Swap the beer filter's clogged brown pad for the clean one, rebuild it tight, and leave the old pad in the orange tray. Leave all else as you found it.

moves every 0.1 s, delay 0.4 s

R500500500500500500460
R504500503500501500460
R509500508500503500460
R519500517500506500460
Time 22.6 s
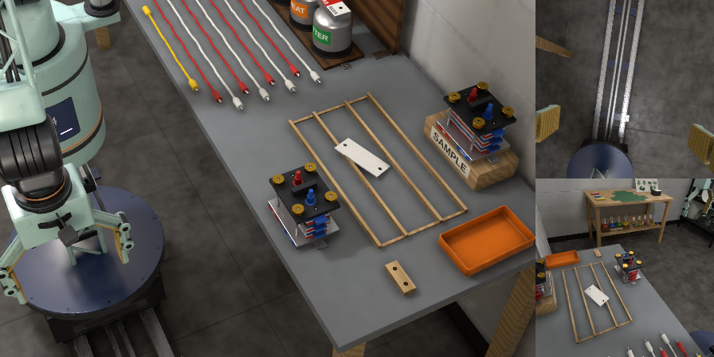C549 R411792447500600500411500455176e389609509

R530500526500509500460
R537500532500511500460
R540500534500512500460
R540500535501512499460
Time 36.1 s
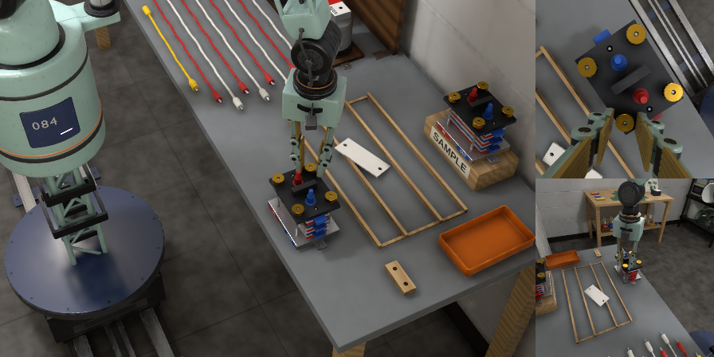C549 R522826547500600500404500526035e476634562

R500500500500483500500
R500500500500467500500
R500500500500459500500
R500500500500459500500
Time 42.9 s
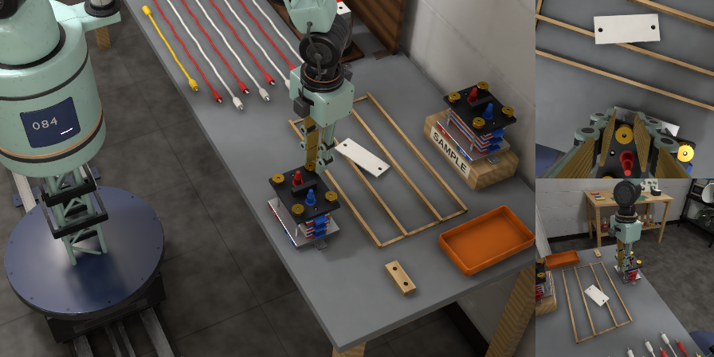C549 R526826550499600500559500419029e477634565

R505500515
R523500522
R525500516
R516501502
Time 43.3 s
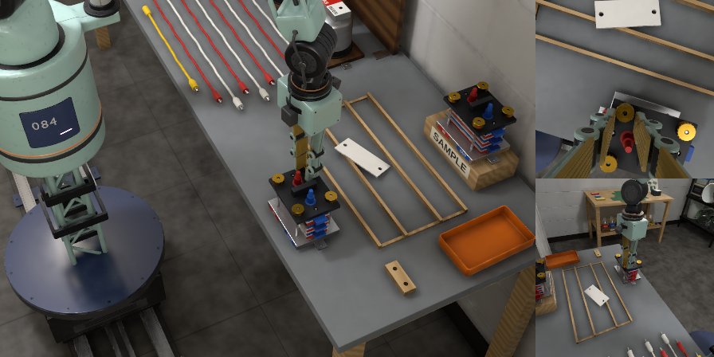C549 R519826545500600501559501419029e475633560

R495500485
R477500477
R474500484
R484500499
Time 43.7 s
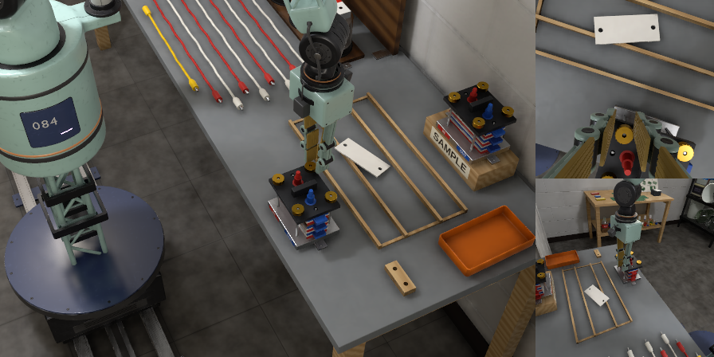C549 R526826550499600500559500419029e477634565

R505500515
R523499522
R525500516
R516500501
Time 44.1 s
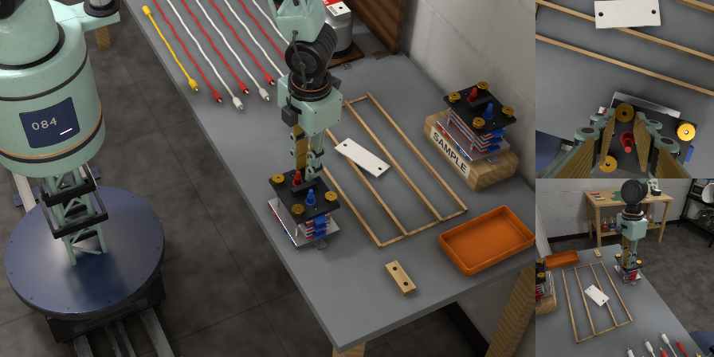C549 R519826544500600501558501419029e475633560

R495500485
R477500478
R474500484
R485500499
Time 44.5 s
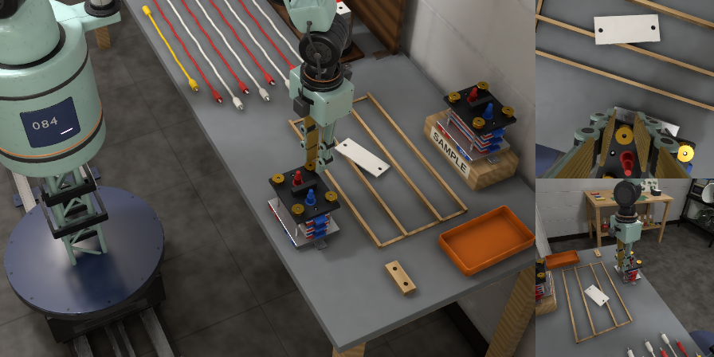C549 R526826550499600500559500419029e477634565

R505500515
R523499523
R525500516
R515500501
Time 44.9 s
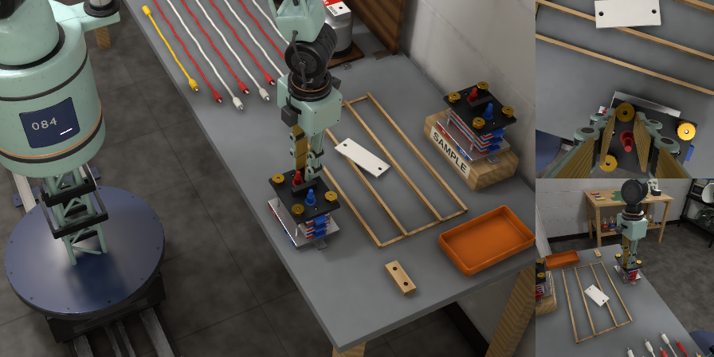C549 R519825544500600501559501419029e474633560

R495500484
R477500477
R475500484
R484500499
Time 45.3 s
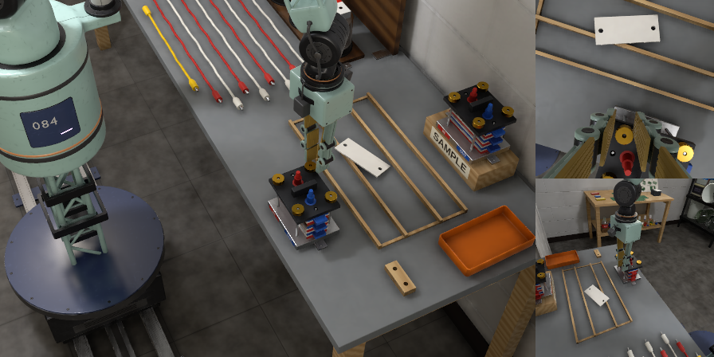C549 R526825551499600500559500419029e477634565

R505500515
R523500523
R516501514
R498501496
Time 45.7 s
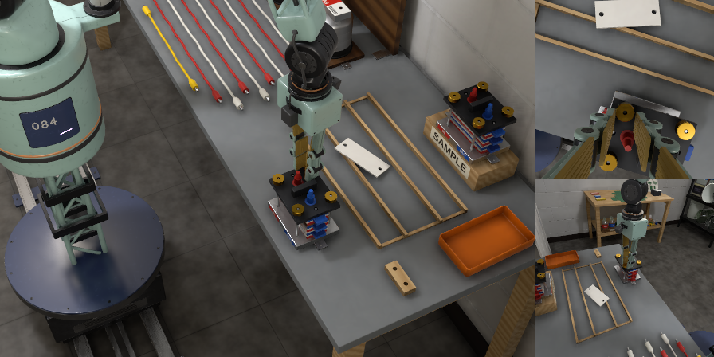C549 R519825544500600501559501419029e474633560

R489500488
R494500494
R500500500500500500500
R500500500
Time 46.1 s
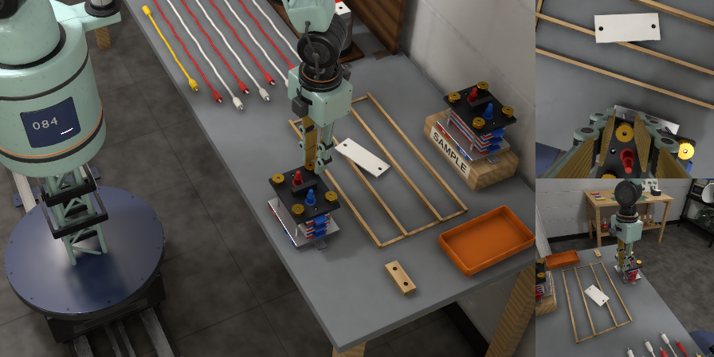C549 R525825550500600499559500419030e477634565

hold
hold
hold
R500500500500500500486
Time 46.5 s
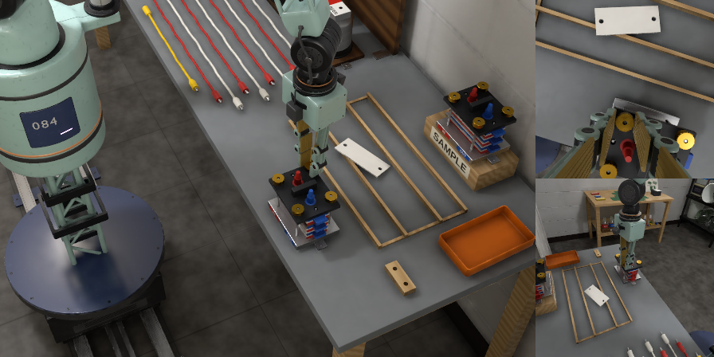C549 R522825547500600500559500419029e475633563

hold
hold
hold
hold
hold
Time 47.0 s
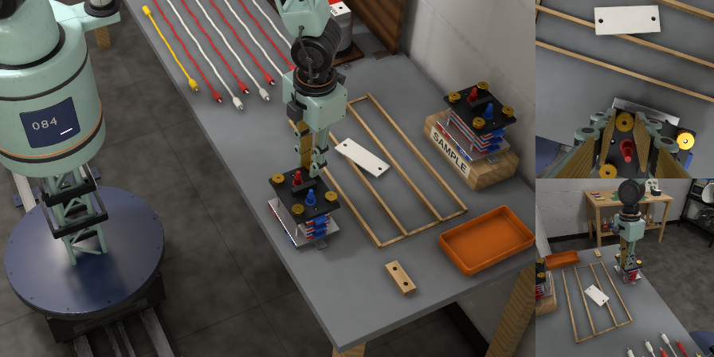C549 R522825547500600500559500419029e476633563

R500499500
R500497500
R500496500500494500500
R500496500500478500500
R500496500500464500500
R500497500500469500500
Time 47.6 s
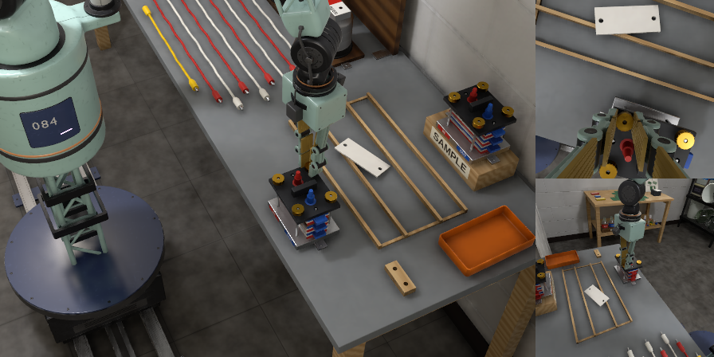C549 R522825547500600500559500419024e475633562

R500500500500486500500
hold
hold
R500492500500502500500
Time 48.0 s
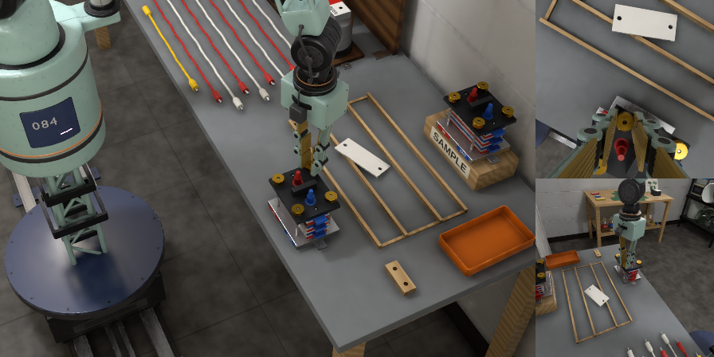C549 R522824547500600500579500439024e475633563

R500481501500505500500
R498466505500515500500
R496460510500525500500
R491468519500530501500
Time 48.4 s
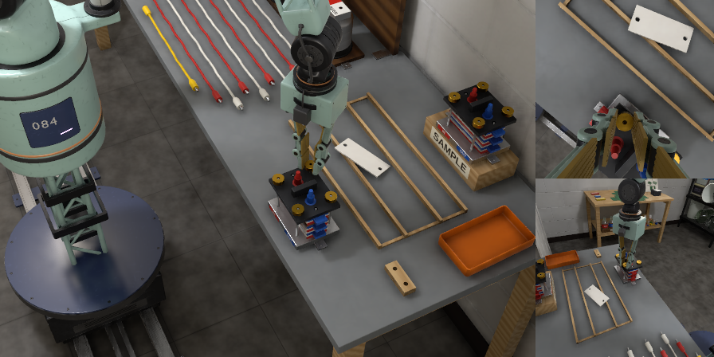C549 R522824547500600500586500449024e475633563

R488485527500532501500
R487507532500534501500
R486522533501534501500
R489538527501534500500
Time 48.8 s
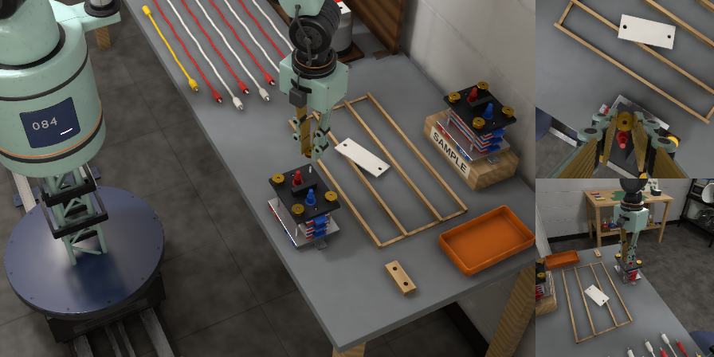C549 R521812549501600500573499432024e467624566

R492548519501533500500
R495555510502531500500
R498557504501529500500
R500553501501527499500
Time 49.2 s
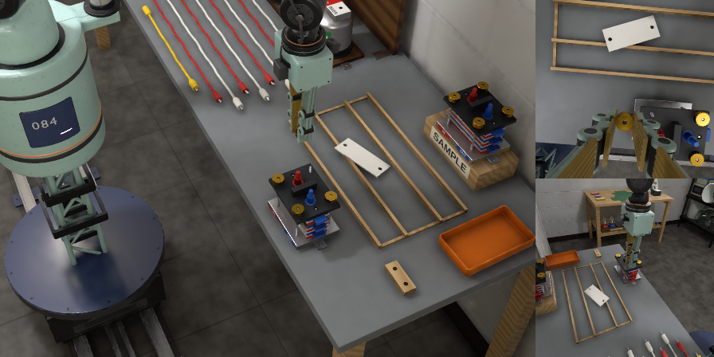C549 R516813562500600499533499406024e467621575

R500548500500525499500
R499535499500517499500
R500521500500509498500
R500508500
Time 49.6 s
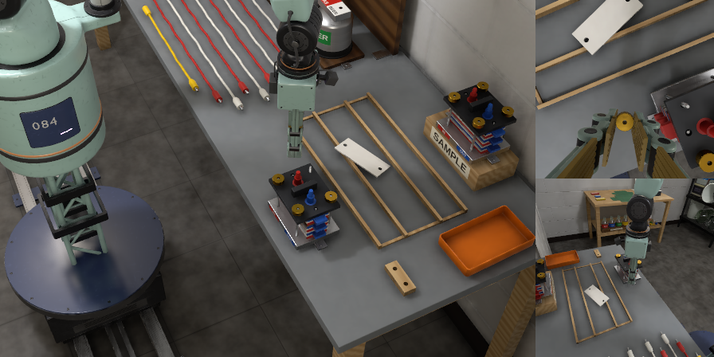C549 R514835567499600500487500401024e482637574

hold
R500500500
R500500500500500501500
hold
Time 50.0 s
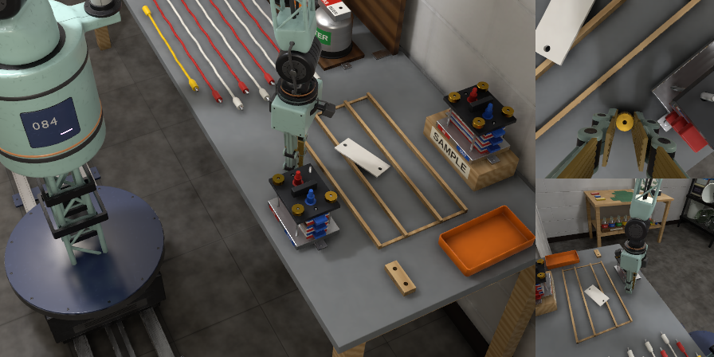C549 R514850567500600500462500408024e491650572

hold
R500500500500500500511
hold
hold
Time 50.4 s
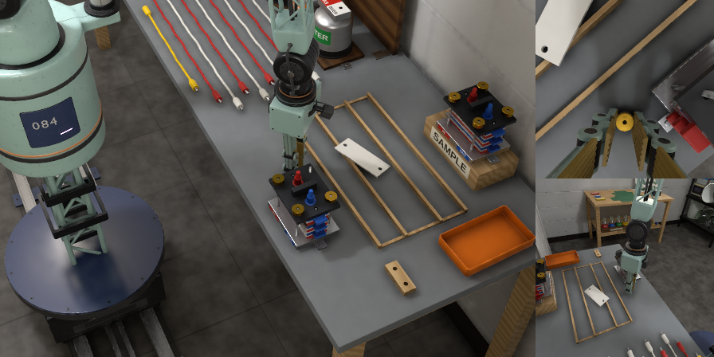C549 R514851567500600500461500408024e491651572

hold
R500499500
R500493500
R500484500500501500500
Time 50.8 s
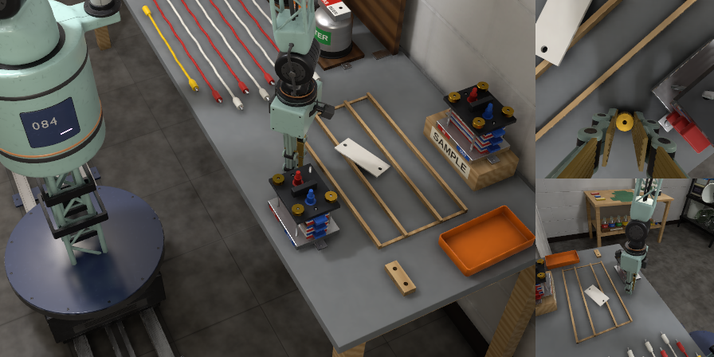C549 R514851567500600500461500408027e491651572

R500470500500508500500
R500459498500515500500
R500452493500521500500
R500452486500525500500
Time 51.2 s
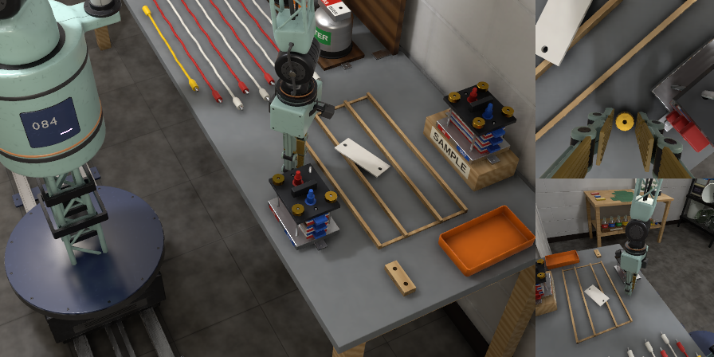C549 R514850567500600500461500408035e491650572

R500456476500527501500
R500461467500527501500
R502469459501526501500
R502476454500525501500
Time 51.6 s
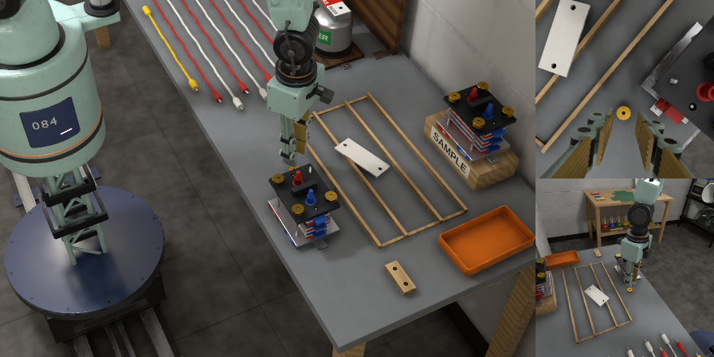C549 R514834566501600500444500417035e481636573

R501482451500524501500
R501484450499523500500
R501488449499524500500
R501493450499525501500
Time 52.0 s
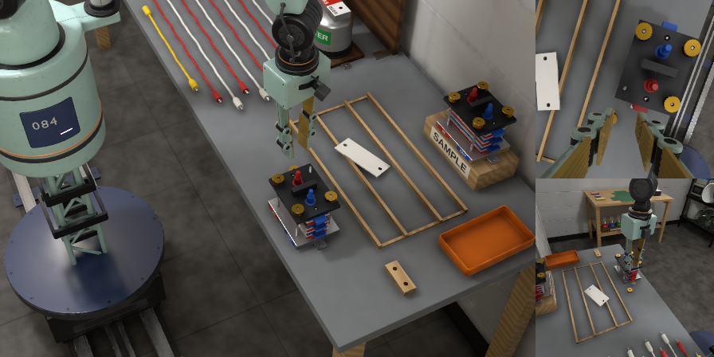C549 R514817553501600500417501444035e468624567

R501505457499526501500
R500517466499526500500
R500530479498525500500
R500538488498522500500
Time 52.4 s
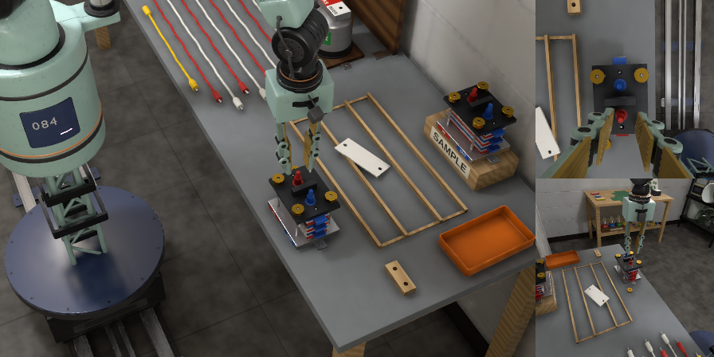C549 R514810533501600501403501476035e462622555

R500534495498513500500
R500522499
R500510501
R500503501499500499500
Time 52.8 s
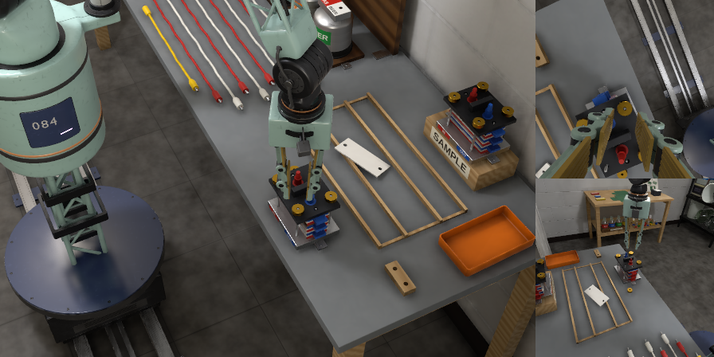C549 R514816518500600502401499514035e463629544

hold
R500500500
hold
hold
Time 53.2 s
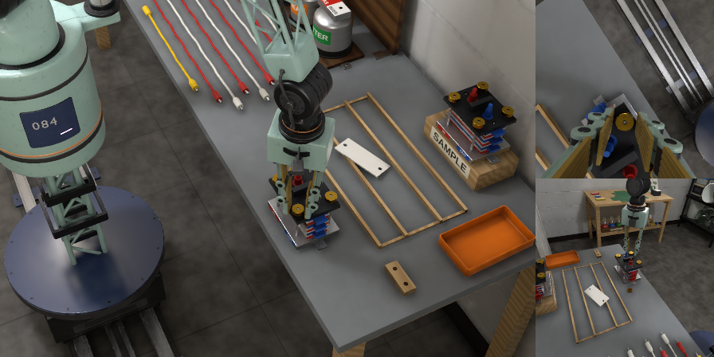C549 R514826517500600501403499526035e468636541

R500500500500500500480
hold
hold
hold
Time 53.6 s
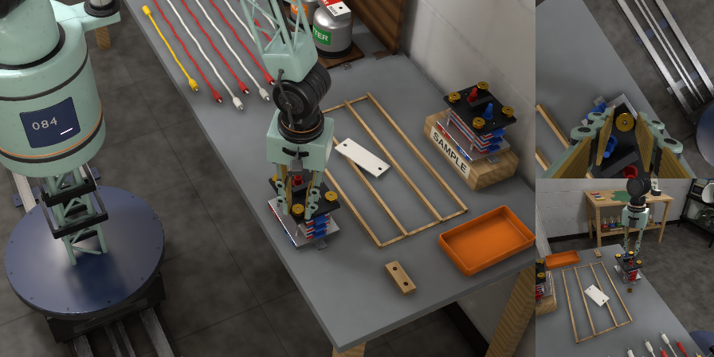C549 R514826516500600500403500526035e468636541

hold
hold
R500500500500491500500
R500500500500475500500
R500500500500463500500
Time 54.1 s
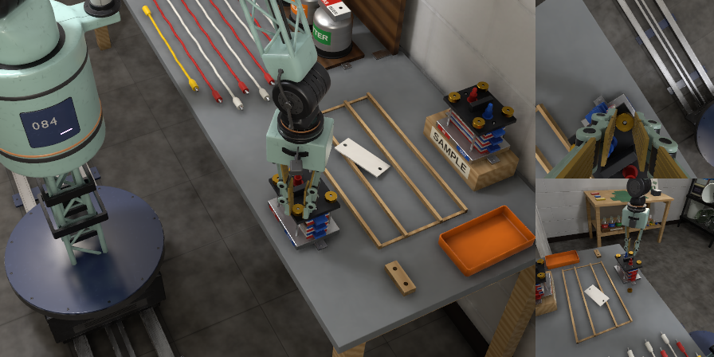C549 R514826517500600500403500526026e468636541

R500500500500459500500
R500500500500459500500
R500500500500458500500
R500500500500458500500
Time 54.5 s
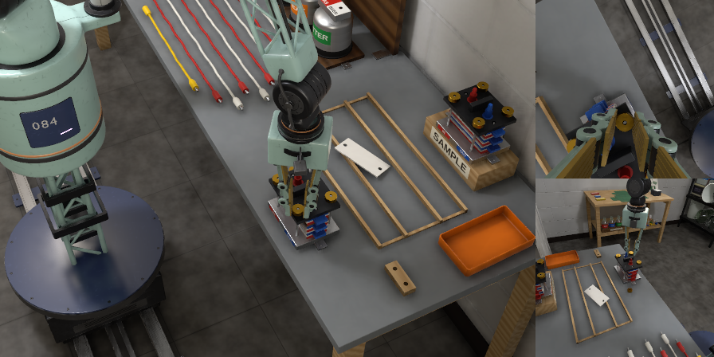C549 R514826517500600500401500510025e468636541

R500500500500458500500
R500500500500459500500
R500500500500459500500
R500500500500459500500
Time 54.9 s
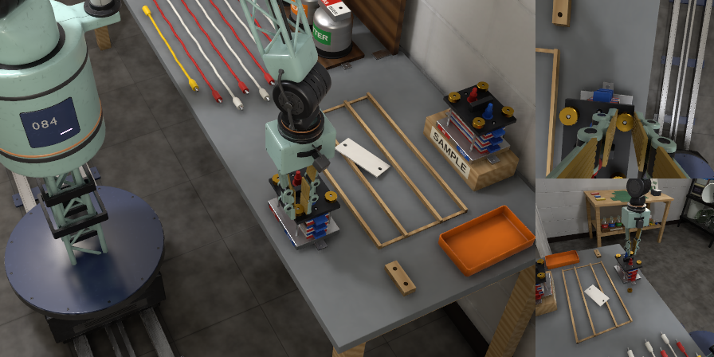C549 R514826517500600500412500452024e468636541

R500500500500459500500
R500500500500459500500
R500500500500459500500
R500500500500459500500
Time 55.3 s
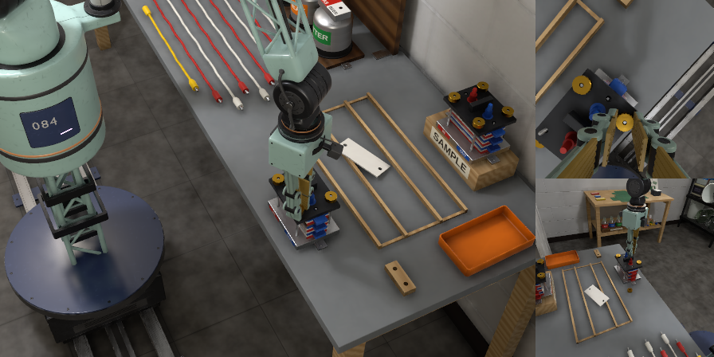C549 R514826517500600500456500410024e469636541

R500500500500459500500
R500500500500466500500
R500500500500481500500
hold
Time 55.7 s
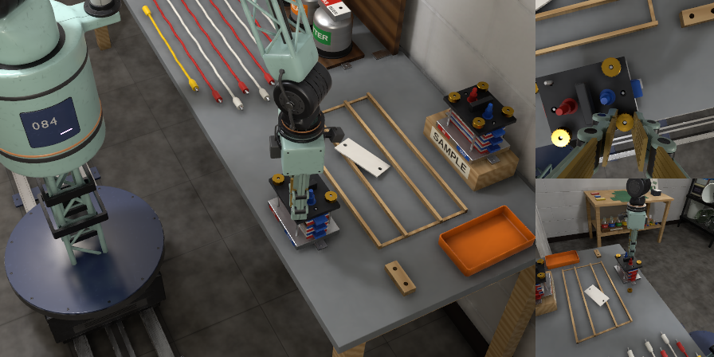C549 R514826516500600500516500401024e469636541

hold
R500500500500500500510
R500500500500500500505
hold
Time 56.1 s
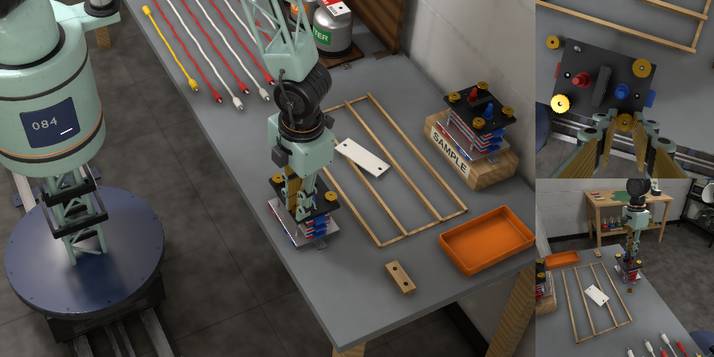C549 R514826516500600500558500419024e469636541

hold
hold
hold
R499500500
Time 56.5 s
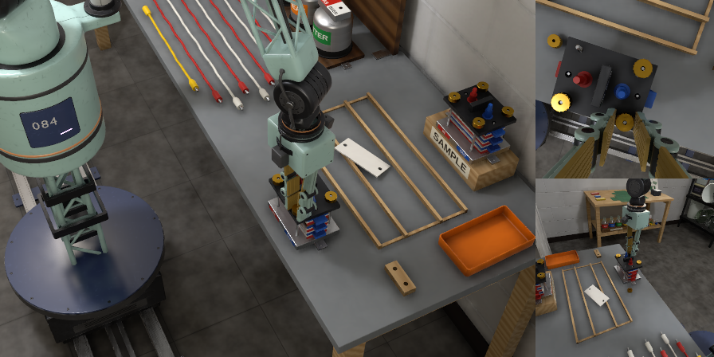C549 R514826517500600500559500419034e469636541

R491500497
R483500495
R496499503
R516499518
R524500516
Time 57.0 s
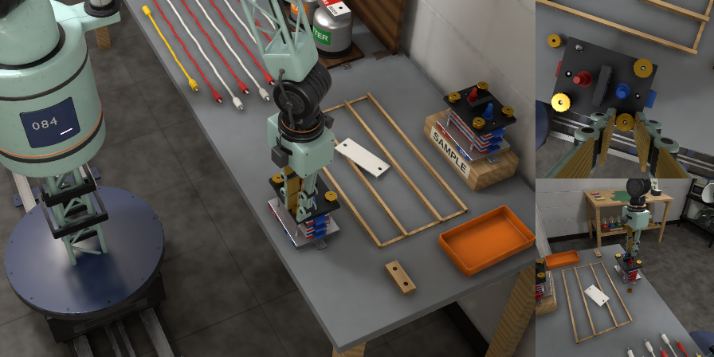C549 R514826516500600500559500419029e469636541

R516500502
R495500486
R478500478
R475500484
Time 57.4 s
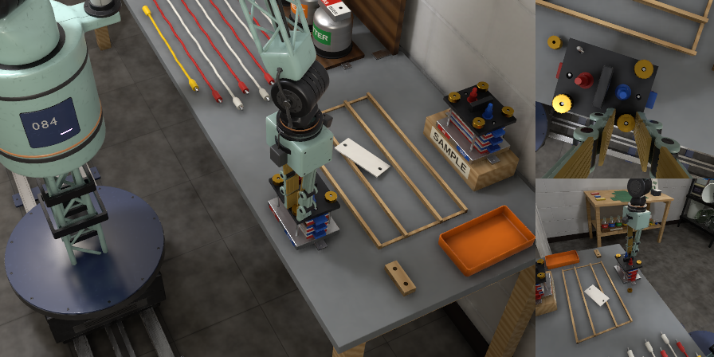C549 R516826518500600500559499419031e468635542

R484500498
R505500514
R524499523499500500500
R526500517
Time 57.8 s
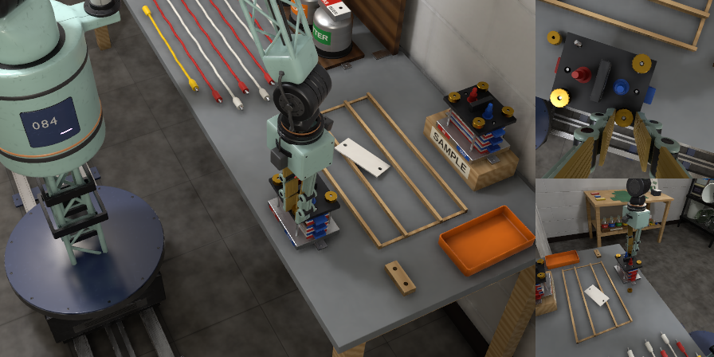C549 R511826514499600501559501419030e468636540

R516500502
R495500485
R477500477
R475500483
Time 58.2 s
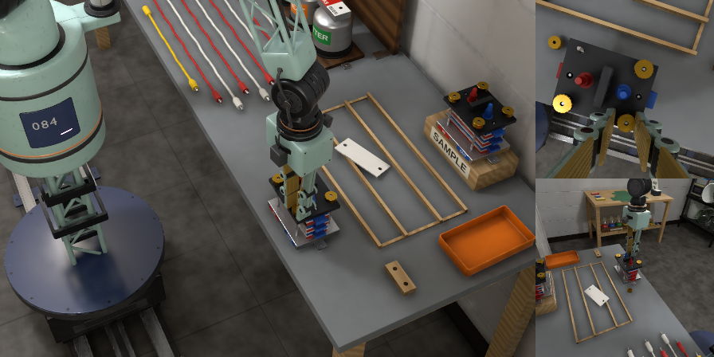C549 R516826518500600500558500419030e468635542

R485500498
R506499515
R523499523
R525500516
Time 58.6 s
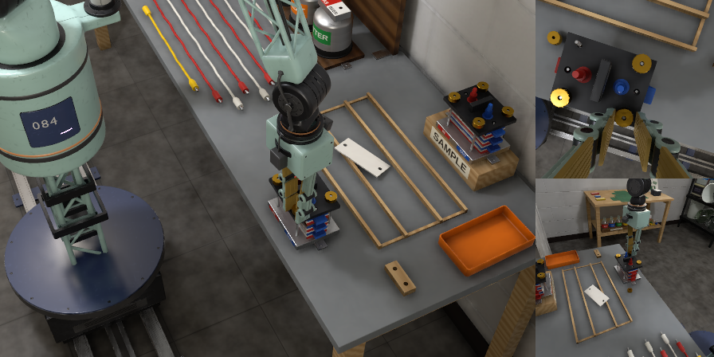C549 R511826514500600500559501419030e468636540

R516500502
R495500486
R477500477
R475500484
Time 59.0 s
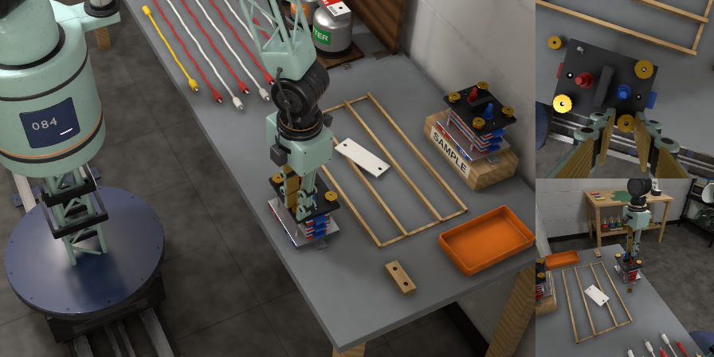C549 R516826518500600500558499419030e468635542

R484500498
R505500515
R523499523
R526499517
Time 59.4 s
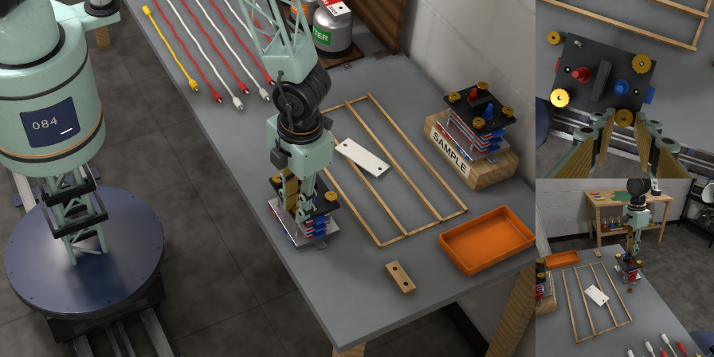C549 R511826514500600500559501419030e468636540

R516500502
R495500485
R477500477
R475500483
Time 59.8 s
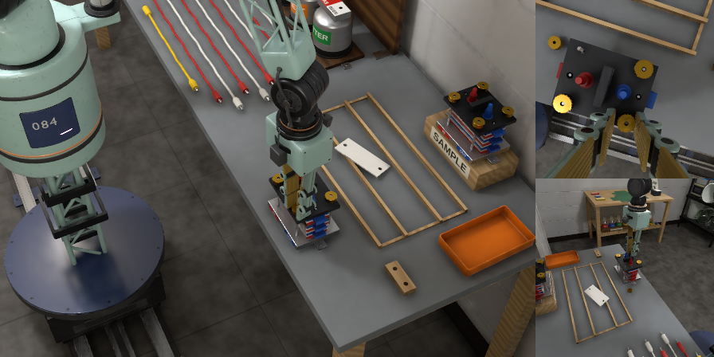C549 R516826518500600500558499419030e468635542

R484500498
R505500515
R523499523
R526500516
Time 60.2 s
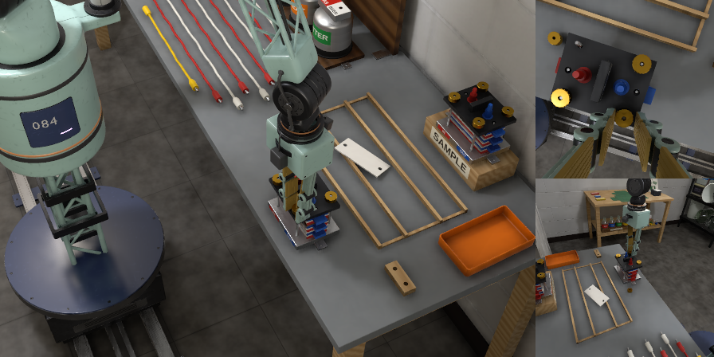C549 R511826514500600501559501419030e468636540

R516500502
R495500485
R477500477
R475500483
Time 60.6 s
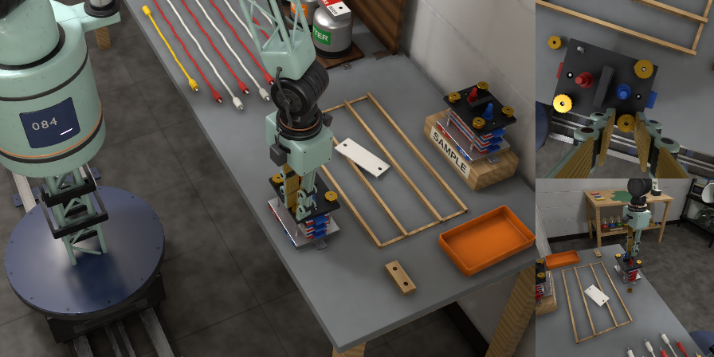C549 R516826518501600499558499419030e468635542

R484500498
R505500515
R523499523
R526500516
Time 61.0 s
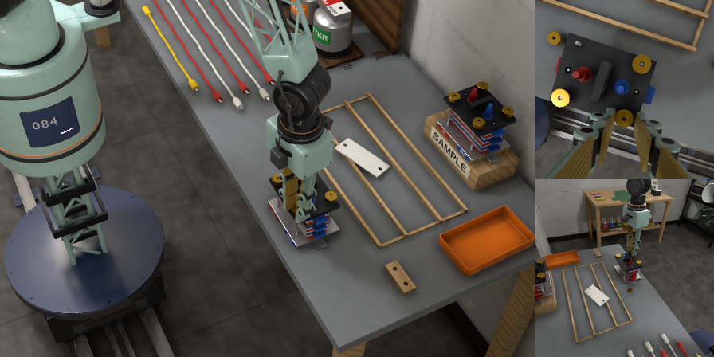C549 R511826514499600500559501419031e468636540

R516500502
R495500486
R477500477
R475500483
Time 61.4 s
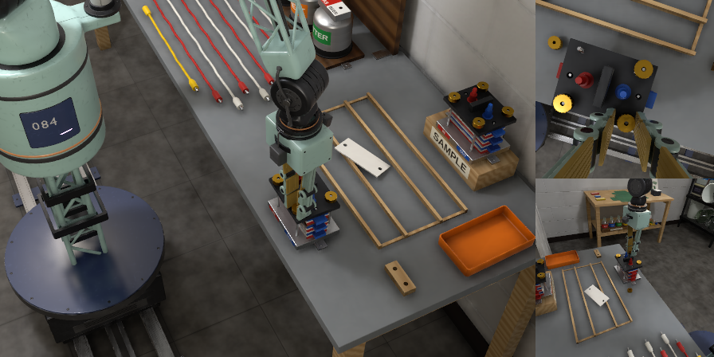C549 R516826518501600499558499419030e468635542

R484500498
R505500515
R523499523
R525500517
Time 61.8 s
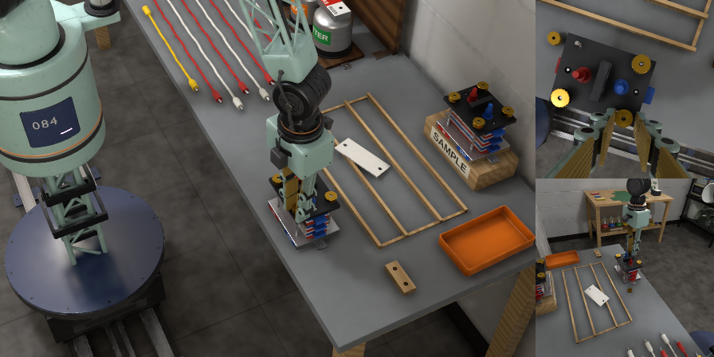C549 R511826514499600501559501419030e468636540

R515500501
R495500484
R477500477
R475500484
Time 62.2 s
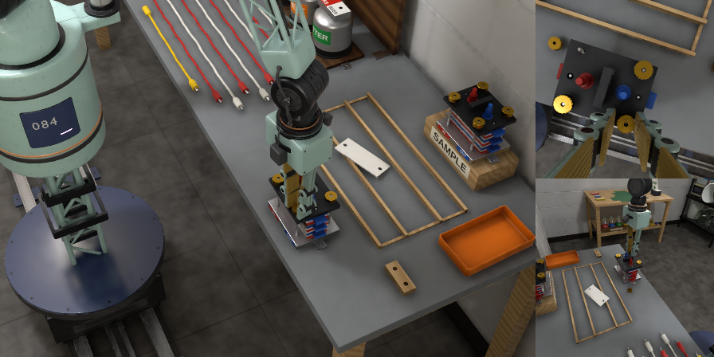C549 R516826519501600499559499419030e468635542

R485500499
R506500516
R523499523
R524500516
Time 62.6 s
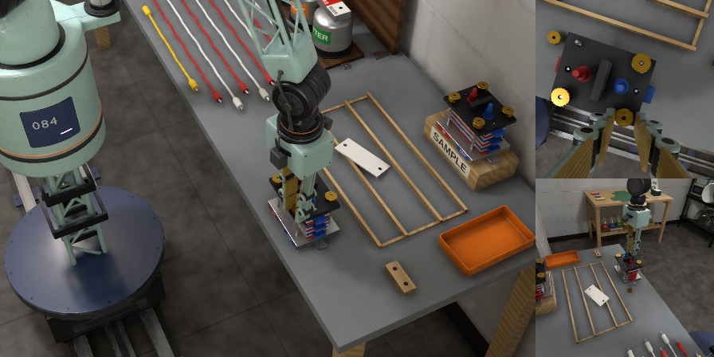C549 R511826514499600500559501419030e468635540

R515500501
R495500485
R477500477
R475500484
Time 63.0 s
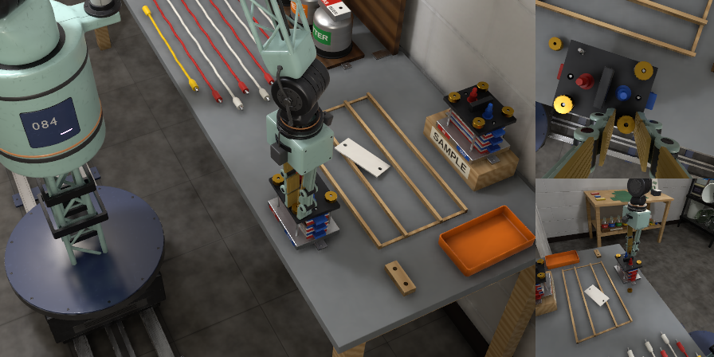C549 R516825519501600500559499419030e468635542

R485500499
R506500515
R522500522
R518501514
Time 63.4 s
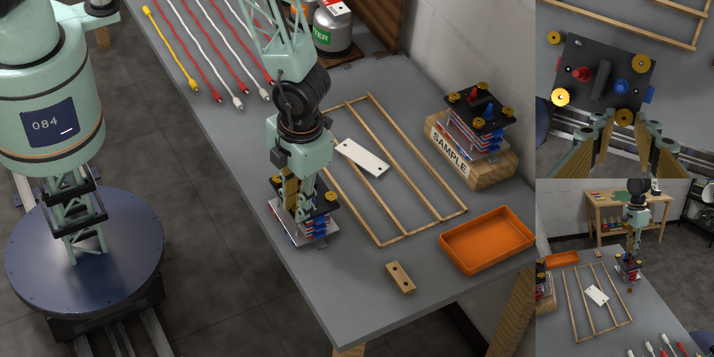C549 R511825514500600500559500419030e468635541

R501500499
R492500491
hold
hold
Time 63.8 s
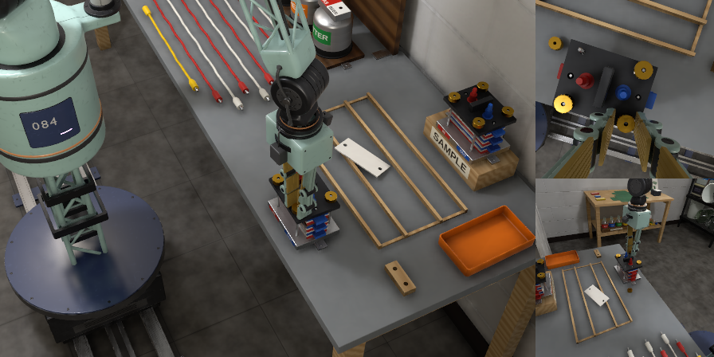C549 R516825518501600499559499419031e468634542

hold
R500500500500500500486
hold
hold
